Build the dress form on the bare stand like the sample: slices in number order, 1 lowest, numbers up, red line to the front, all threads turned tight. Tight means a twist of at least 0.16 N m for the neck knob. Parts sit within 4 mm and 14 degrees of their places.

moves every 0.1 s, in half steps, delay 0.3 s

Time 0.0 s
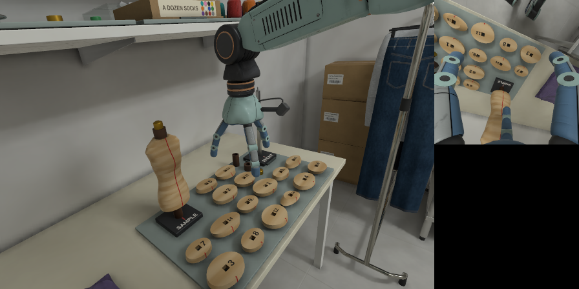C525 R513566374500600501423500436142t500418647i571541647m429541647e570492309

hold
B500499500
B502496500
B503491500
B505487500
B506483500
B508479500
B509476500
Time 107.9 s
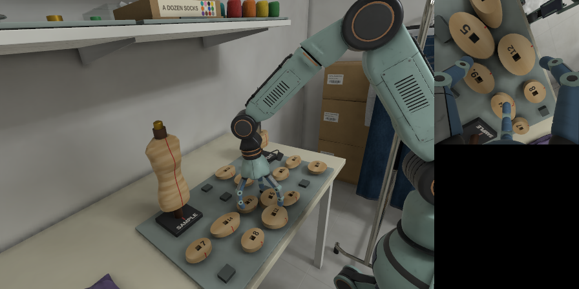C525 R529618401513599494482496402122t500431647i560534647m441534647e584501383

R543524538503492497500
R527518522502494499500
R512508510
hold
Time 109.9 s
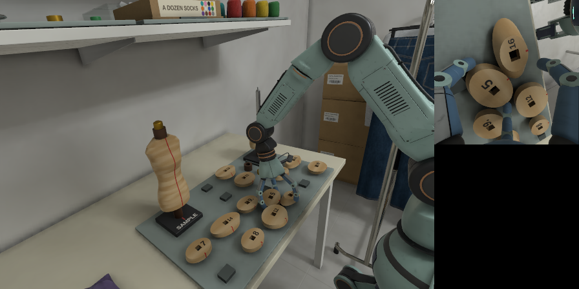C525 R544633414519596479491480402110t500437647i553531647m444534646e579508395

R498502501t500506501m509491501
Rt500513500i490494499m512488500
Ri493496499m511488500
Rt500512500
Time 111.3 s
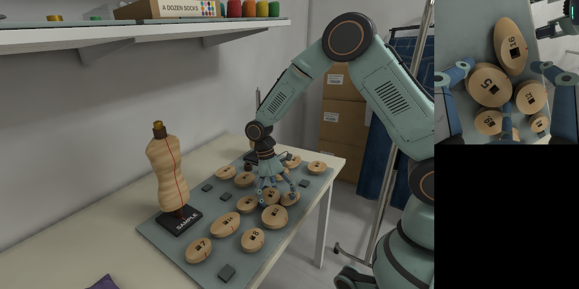C525 R543631414519596479491480402105t500435646i545526647m446532646e579508395

R500492500t501512501
Rt501511501m511486500
hold
R499498504500502500500t501509500i502501500m508487500
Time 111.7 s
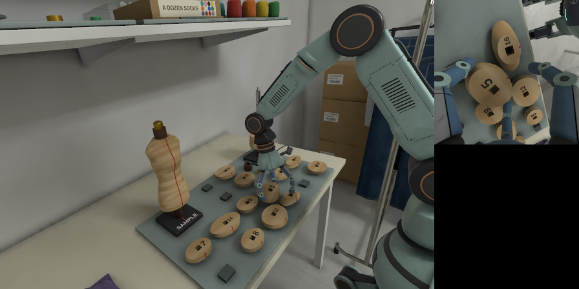C525 R543625414519596479491480402100t500436646i540523647m447533646e582505393

R497484516495506498500t501508501i504502501m506489501
R498474530492512494500t501507501i505503501m505491501
R495480551486518490500t501506501i504502500m505492501
R495494563481524490500t501510501i499499500m510490501
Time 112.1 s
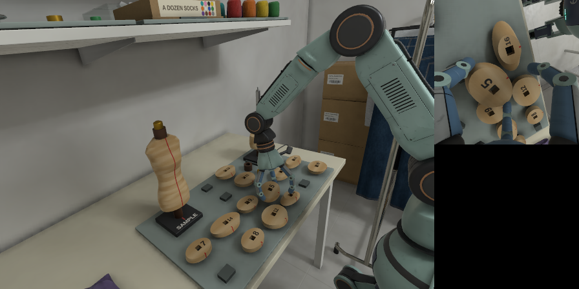C525 R543624416519595477488479403101t500435646i542524647m446532646e582506393

R495510553484520491500t501512500i495497499m513488500
R499518532492512494500
R498512513497506497500m512487500
Rt501511501m511486500
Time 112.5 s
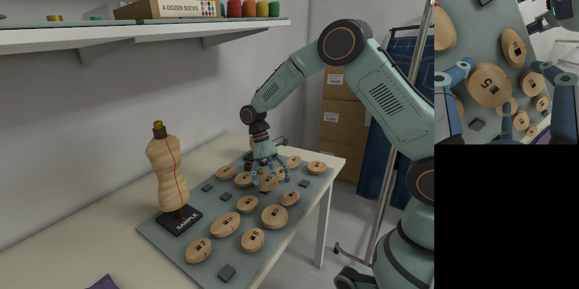C525 R542622426521591464474470408103t500435647i544525647m446532646e580511400

R500500500t501510501i501500500m509487500
Rt501509501i502501501m507488501
R500502500t501507501i505503501m505491501
R500514500t501506500i506504500m505492500
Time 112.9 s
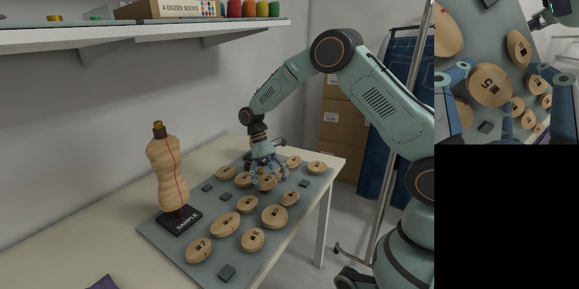C525 R542624429521590461470468410099t500436646i540523647m447532646e577515405

R500528500t501507501i503502500m507491501
R500530500t501511500i497498499m511489500
R500526500t500509501i496498500m509491501
R500516500t500503500i499500500m503497500
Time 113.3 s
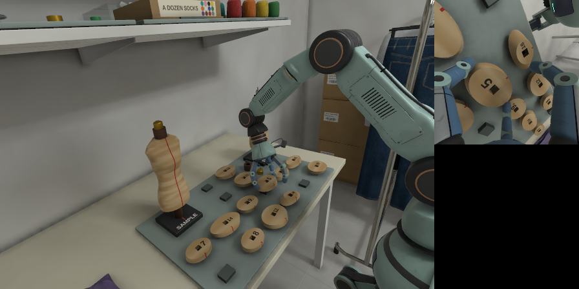C525 R542627429522590461470468410104t500435646i545526647m446532646e576516406

Rt500498500i504502500m498500500
R500500500t500496500i506503500m496501500
Rt500495500i507504500m495502500
Rt500490499i516510500m489506500
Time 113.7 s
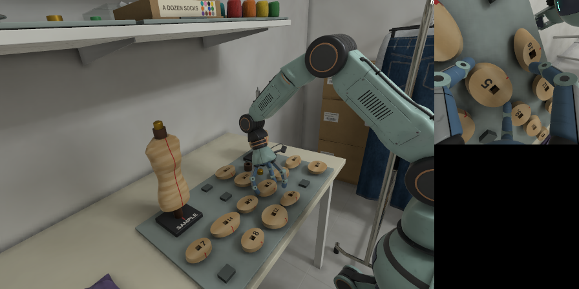C525 R542630429522590461470468410104t500434646i543525647m445533646e575518407

Rt500494500i515509500m493504500
Rt500499500m498501500
Ri504502499
hold
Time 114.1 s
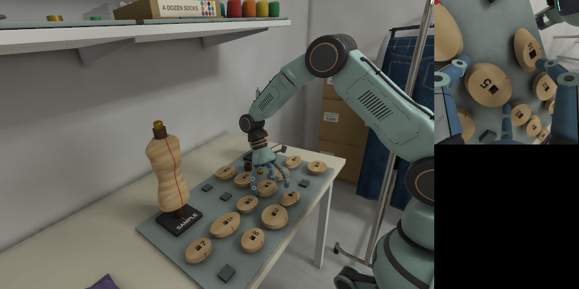C525 R542630429521590461470468410129t500425646i558534648m435538647e575518407

Rm501499500
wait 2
R500488500
R500476500
R500466500
R500460500
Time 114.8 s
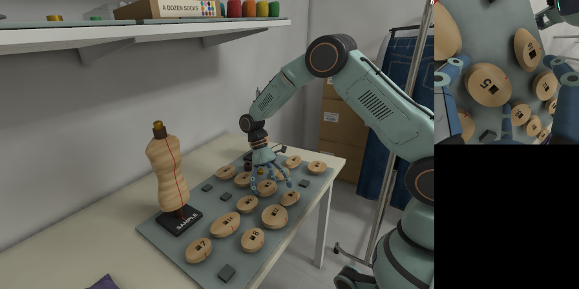C525 R542630429521590461470468410128t500427646i562536647m438536647e575517407

R500466500
R500480500
hold
R500498500
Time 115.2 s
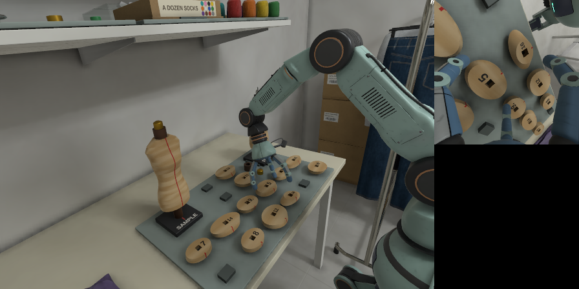C525 R542622429521590461470468410128t500427646i562536647m438536647e578514404

hold
hold
R500476500506500498500t500506501i495497500m505497500
R503452497513502493500t500513501i490494500m510494500
R510436488522506490500t500511500i490494500m510494500
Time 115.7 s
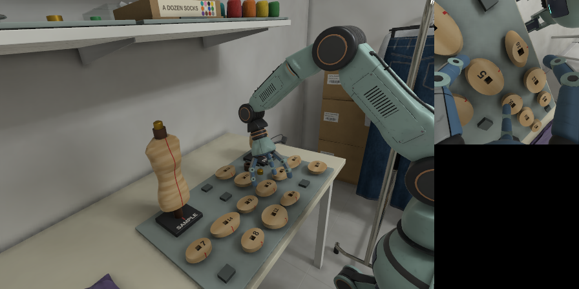C525 R542621429521590461470468410128t500427646i562536647m438536647e578514404

R519434481531508487500t500507500i490494500m510494500
R525444474537508485500t500504500i491495500m509495500
R528456471539508484500t500504500i496498500m504497500
R530466470538508487500t500506500i496498500m504498500
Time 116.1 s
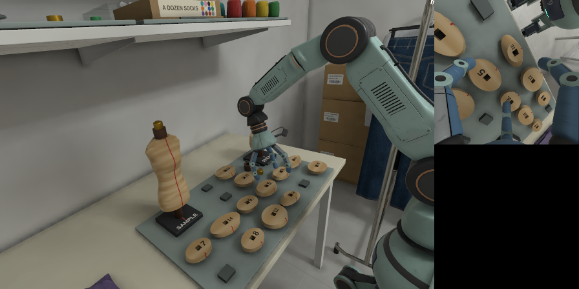C525 R543610427525593472465482408106t500439647i553530647m447530647e584505395

R530470470540508486500t500497500
R529474473540508486500t500501500i492495500m508495500
R524480477538508487500t500504500i499499500m501499500
R519486481538508488500
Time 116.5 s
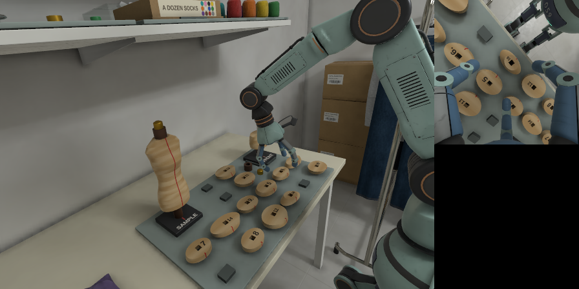C525 R549601423533594495460509409093t500444647i547527647m453527647e591499385

R512492485538508488500t500504500
R504502494539508490500
R492516503542506492500
R478532516542506493500
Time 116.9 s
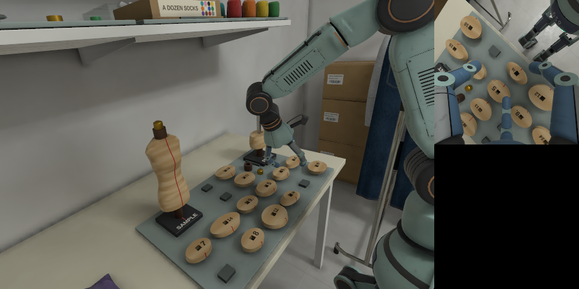C525 R555596418544587523456543421086t500447647i544525647m457525647e596495378

R466546529541504496500
R456556537540502499500
R451562541542502500500
R452562543540502500500
